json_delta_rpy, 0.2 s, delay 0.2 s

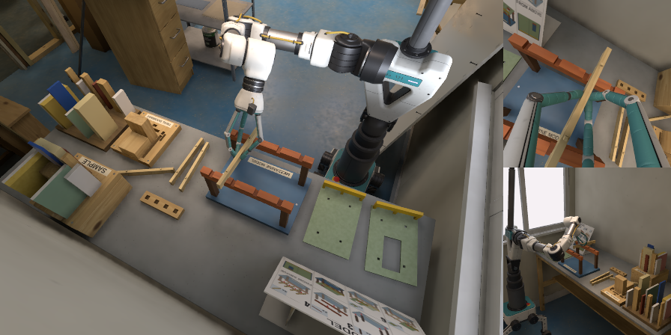R 558 -345 248, 57 4 -82, 4 -100 -2, 6, tips 0 -14 198, 5 5 197, -4 5 198. Base. Camera 918 -46 927, -43 -30 -85, -51 86 -5

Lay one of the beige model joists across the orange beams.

{"arm": {"position": {"x": -9.9, "y": 46.9, "z": -0.9}, "rotation": {"roll": 0.2, "pitch": 0.4, "yaw": 1.0}, "grip": 0.04}}
